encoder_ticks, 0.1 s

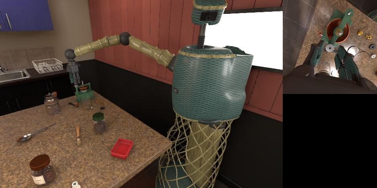R joints 123 44 37 68 123 75 154, 881 -532 192, 0 1 -100, -57 82 0, 43. Torso joints 806. Base. Camera 730 838 637, -29 -86 -41, -95 32 0
3448,2551,2471,2819,3451,2899,3795,43,806,0,0,2048

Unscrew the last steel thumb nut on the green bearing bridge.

3445,2550,2465,2819,3455,2892,3828,43,806,0,0,2048
